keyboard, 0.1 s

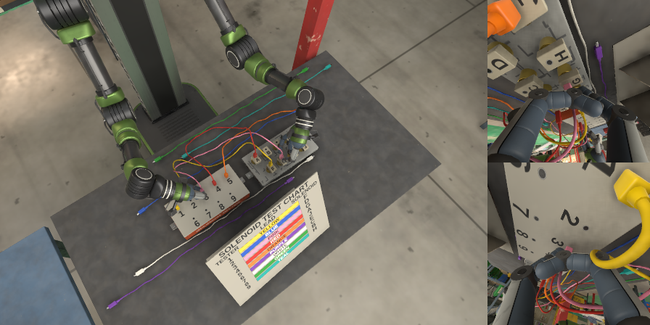R -146 1083 323, 43 88 23, -86 31 40, 0, tips 0 -14 146, 12 -21 98, -12 6 142. L 162 1076 467, -35 90 -26, 11 -24 -97, 1, tips 0 21 143, 12 22 98, -12 -16 141. Base. Camera 1979, 1 93 38, 100 -1 0

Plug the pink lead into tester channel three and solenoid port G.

L> x1 middle 0 3 -1
